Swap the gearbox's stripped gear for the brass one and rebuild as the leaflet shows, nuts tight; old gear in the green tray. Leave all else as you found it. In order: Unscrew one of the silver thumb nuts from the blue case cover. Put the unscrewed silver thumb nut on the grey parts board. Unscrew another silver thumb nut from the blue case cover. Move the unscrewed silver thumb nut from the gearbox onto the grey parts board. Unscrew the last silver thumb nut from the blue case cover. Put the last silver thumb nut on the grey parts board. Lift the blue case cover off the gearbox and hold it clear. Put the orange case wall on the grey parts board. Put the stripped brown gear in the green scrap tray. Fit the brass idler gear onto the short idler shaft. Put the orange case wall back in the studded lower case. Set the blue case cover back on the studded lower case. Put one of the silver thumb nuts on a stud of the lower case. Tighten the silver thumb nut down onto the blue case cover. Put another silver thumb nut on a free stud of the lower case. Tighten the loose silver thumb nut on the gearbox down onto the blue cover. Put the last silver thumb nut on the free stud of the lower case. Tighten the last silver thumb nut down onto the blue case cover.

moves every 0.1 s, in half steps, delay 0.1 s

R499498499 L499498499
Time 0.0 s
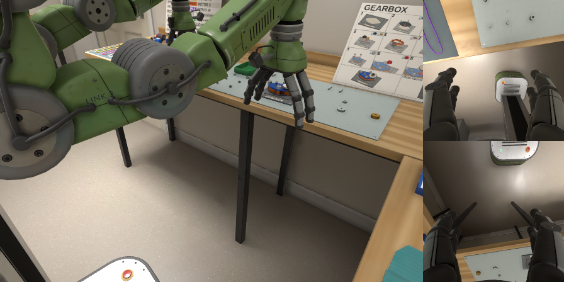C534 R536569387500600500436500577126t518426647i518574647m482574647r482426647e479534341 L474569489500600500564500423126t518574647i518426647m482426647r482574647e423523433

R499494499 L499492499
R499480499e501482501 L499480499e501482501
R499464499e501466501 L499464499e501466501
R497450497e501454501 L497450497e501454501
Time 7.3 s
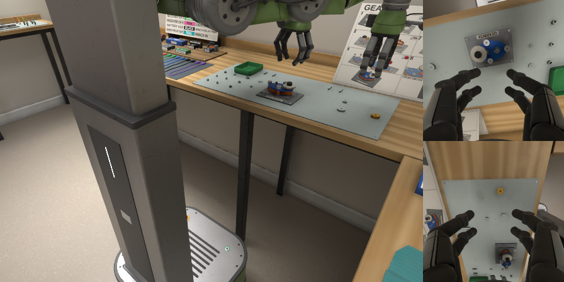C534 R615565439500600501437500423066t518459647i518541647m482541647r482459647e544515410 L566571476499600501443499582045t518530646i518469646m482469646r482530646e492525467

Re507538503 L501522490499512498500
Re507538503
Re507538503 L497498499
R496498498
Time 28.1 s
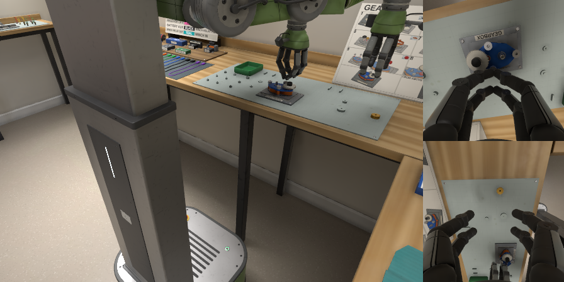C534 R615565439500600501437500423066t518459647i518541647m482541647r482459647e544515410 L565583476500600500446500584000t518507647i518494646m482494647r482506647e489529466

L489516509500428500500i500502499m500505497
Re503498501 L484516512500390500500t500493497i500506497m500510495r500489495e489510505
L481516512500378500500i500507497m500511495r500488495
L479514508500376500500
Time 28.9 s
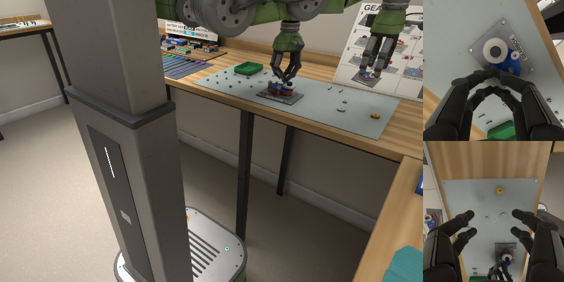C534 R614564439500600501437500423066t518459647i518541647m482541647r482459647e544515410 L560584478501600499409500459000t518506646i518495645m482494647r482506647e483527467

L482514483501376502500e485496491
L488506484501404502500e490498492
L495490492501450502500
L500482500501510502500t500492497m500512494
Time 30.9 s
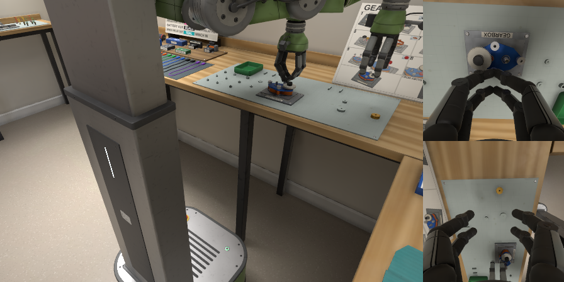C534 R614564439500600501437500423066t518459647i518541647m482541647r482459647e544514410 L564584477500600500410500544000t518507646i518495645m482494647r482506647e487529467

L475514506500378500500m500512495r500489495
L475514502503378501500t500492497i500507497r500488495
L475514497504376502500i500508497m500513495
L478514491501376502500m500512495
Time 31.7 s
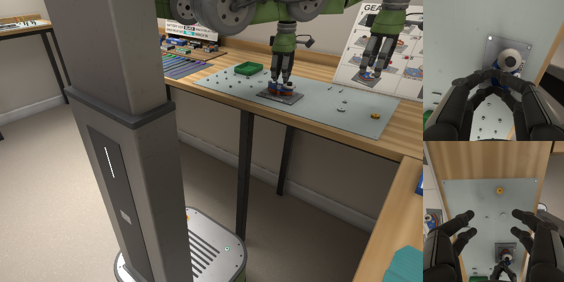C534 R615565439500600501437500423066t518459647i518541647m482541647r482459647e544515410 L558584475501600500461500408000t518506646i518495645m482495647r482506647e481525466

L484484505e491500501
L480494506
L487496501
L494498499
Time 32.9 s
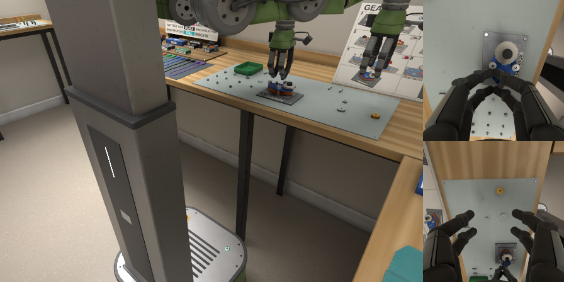C534 R614565439500600501437500423066t518459647i518541647m482541647r482459647e544515410 L557582477500600500426500433000t518506647i518494646m482494647r482506647e482526466

L521498503500620500500
L519498500500620500500m500505497r500495497
L517498497500620500500t500497498
L515500493499620498500r500495498
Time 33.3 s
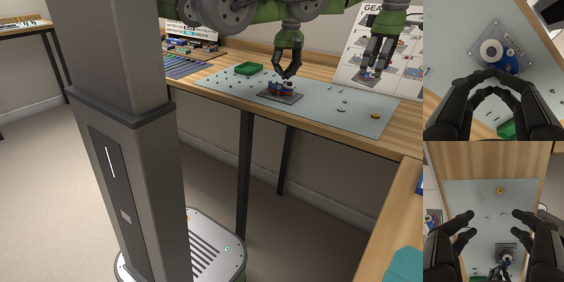C534 R615565439500600500437500423066t518459647i518541647m482541647r482459647e544515410 L562582478499600500401499515000t518506647i518494646m482494647r482506646e487528467

L512498490499620498500m500505498
L510502489500612500500
L505516492502570499500
L499528498502518499500
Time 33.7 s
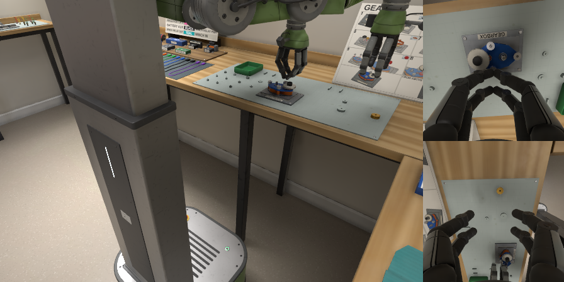C534 R615565439500600500437500423066t518459647i518541647m482541647r482459647e544515410 L565583476500600500444500583000t518506646i518494646m482494646r482506646e489529466

Re503498501 L492522505500454500500m500505498e497518502
L487514513500404500500t500495498i500504499m500507497r500493497
L482514513500382500500t500493497i500507497m500511495r500489495
L479514511500378500500
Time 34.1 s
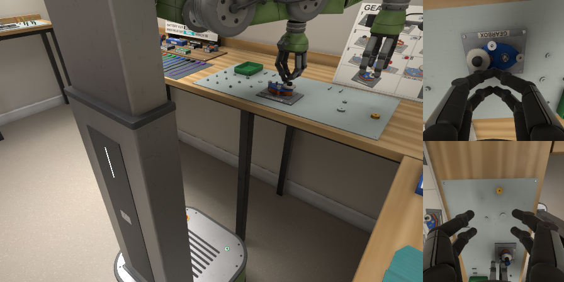C534 R614564439500600501437500423066t518459647i518541647m482541647r482459647e544515410 L564584477500600500416500554000t518507646i518495645m482494646r482506646e488530467

L475514506500378500500m500511495
L475514502500378500500t501493498i500507498
L475514494500376500500r500489496e478500495
L478514491501376502500m500512496e480504494
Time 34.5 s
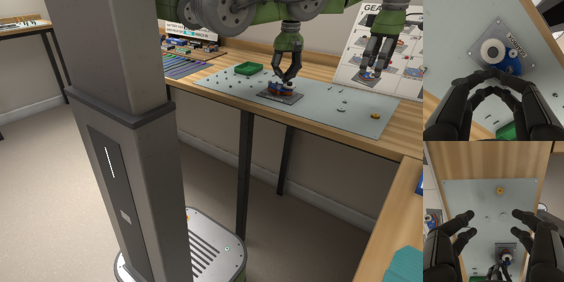C534 R614565439500600501437500423066t518459647i518541647m482541647r482459647e544515410 L561584478501600499402500480000t518506646i518495644m482494646r482506646e485529467

L482514486501376502500t500492497m500513495r500488495
L485512483501384502500
L491498489501426502500i500508498
L495484496501480502500
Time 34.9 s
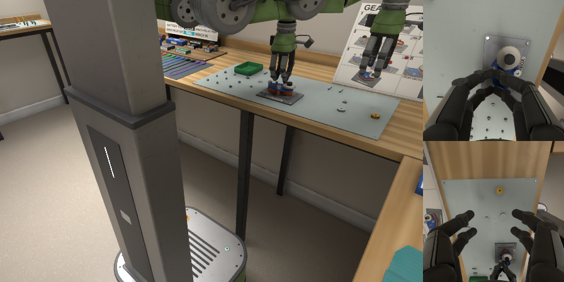C534 R614565439500600501437500423066t518459647i518541647m482541647r482459647e544515410 L557584475501600500459500409000t518506646i518495645m482494647r482506647e481527466

L501482506501542502500i500508497
L505488511500592500500m500512495
L507494512500614500500
L511496510500618500500
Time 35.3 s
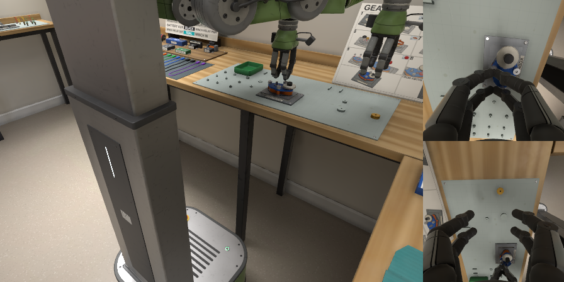C534 R615565439500600500437500423066t518459647i518541647m482541647r482459647e544515410 L559582477500600500426500433000t518506646i518495646m482494647r482506647e483527466

Re503498501 L513498506500620500500e521514503
Re503496501 L515500502500620500500e521516503
Re504508502 L517500497500620500500e513506501
L516498495502620499500t501496498i500503498m500507497r500493497
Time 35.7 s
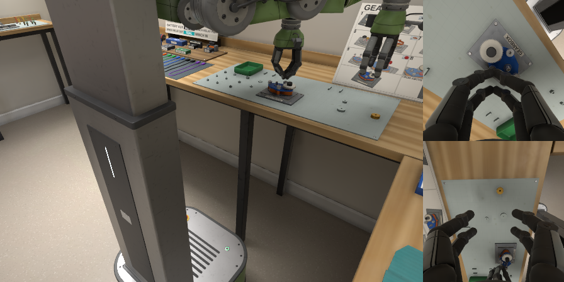C534 R615564439500600501437500422066t518459647i518541647m482541647r482459647e544515410 L562582478500600500401500515000t518506646i518495646m482494647r482506647e487529467

L511498491500620500500t500497499i500503499m500506497r500494498
L509500487500612500500i500503499
L505516492500570500500r500494497
L499528498499518498500t500497498m500506497
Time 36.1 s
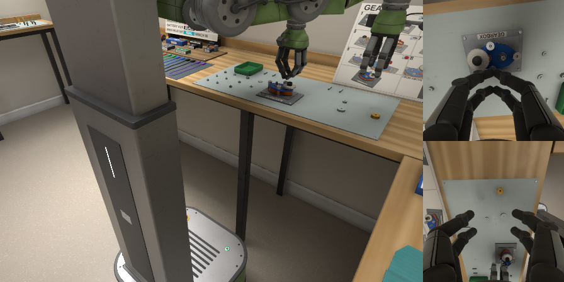C534 R615565439500600501437500422066t518459647i518541647m482541647r482459647e544515410 L565583476500600500444500583000t518506647i518494646m482494647r482506647e489530466

L493522507499454498500r500494497
L487516513500404500500t500495497i500504498m500509496r500492496
L482516513501382502500t500492497i500507497m500512495r500489495
L479514511501378502500r500488495
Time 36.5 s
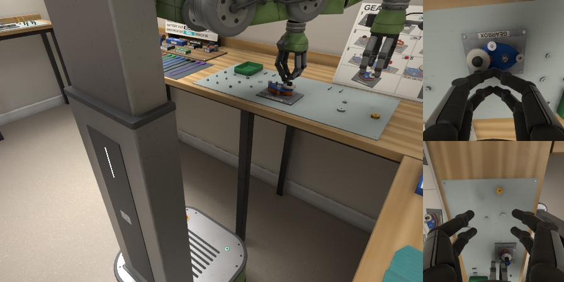C534 R614564439500600501437500423066t518459647i518541647m482541647r482459647e544515410 L564584477500600500416500554000t518507646i518495644m482494647r482506647e488529467

L477514505500376500500
L477514500502378499500i500508498
L475514494502378499500m500513495r500488495
L478514491501376502500
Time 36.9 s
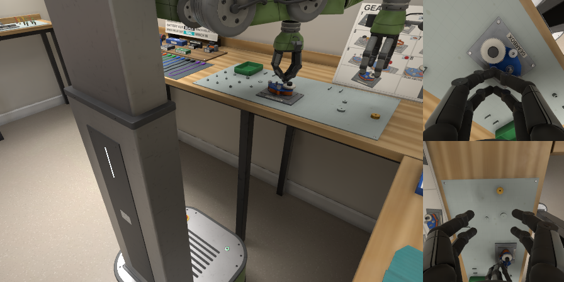C534 R614565439500600501437500422066t518459647i518541647m482541647r482459647e544515410 L561584478501600500405501469000t518506646i518495645m482494647r482506647e483527467

L482514486499376503500
L485512483501384502500
L490498488501426502500t501492497
L495484496501480502500m500512494
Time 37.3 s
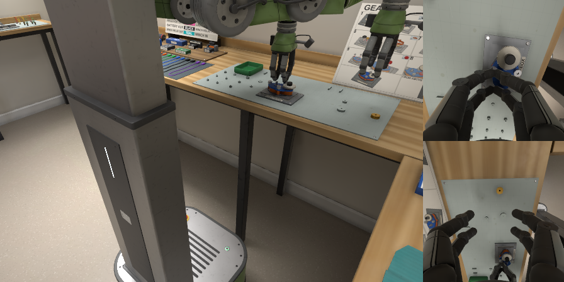C534 R614564439500600501437500423066t518459647i518541647m482541647r482459647e544515410 L558584476501600500453500412000t517507646i518495645m482495647r482506647e481525466

L501482506501544502500
L506488510500592500500
L507496512500614500500
L509498511500618500500
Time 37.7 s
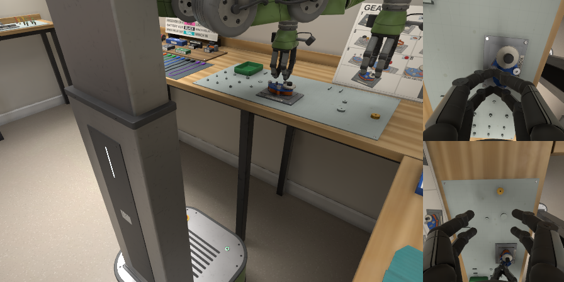C534 R615565439500600500437500423066t518459647i518541647m482541647r482459647e544515410 L559582477500600500426500433000t518506646i518494646m482495647r482506647e483524466

L513498506500620500500
L515498502500620500500
L515498498500620500500t500495498i500505498m500507496r500491496
L515498493499622498500t500497499i500503499m500506497r500493497
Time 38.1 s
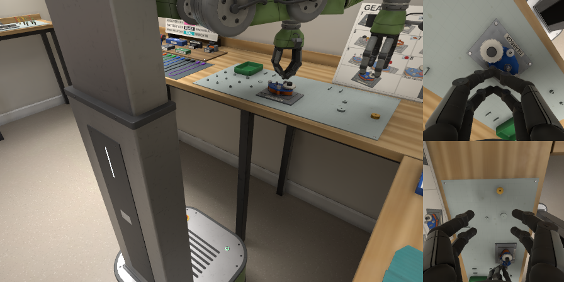C534 R615565439500600500437500423066t518459647i518541647m482541647r482459647e544515410 L562582478499600500401499515000t518506646i518494646m482495647r482506647e487526467

L512500490499620498500m500506497r500494497
L510502489502612499500t500497498m500506497
L505514492502570499500
L499528498500516500500
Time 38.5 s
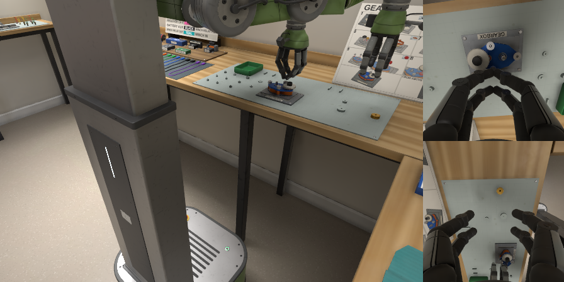C534 R615565439500600500437500423066t518459647i518541647m482541647r482459647e544515410 L565582476500600500444500583000t518507647i518494646m482494647r482506647e489528466

L493522507500454500500m500505497
L487516513500406500500t500495498i500504499m500508496r500492496
L482514513500384500500t500492497i500507498m500511495r500489495
L479514511500378500500m500512495r500489495
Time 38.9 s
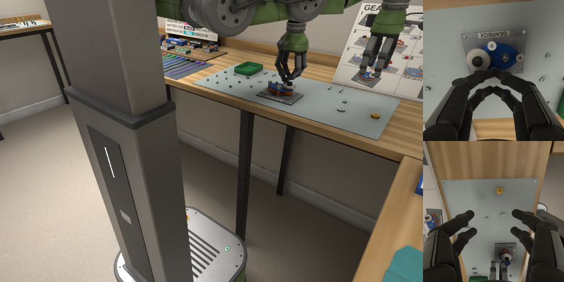C534 R614564439500600501437500423066t518459647i518541647m482541647r482459647e544515410 L564584477500600500416500554000t518507646i518495645m482494647r482506647e488527467

L475514506500376500500r500489495
L475514502500376500500
L476514496501378502500t500492497i500507497m500513495r500488495
L477514493501378502500
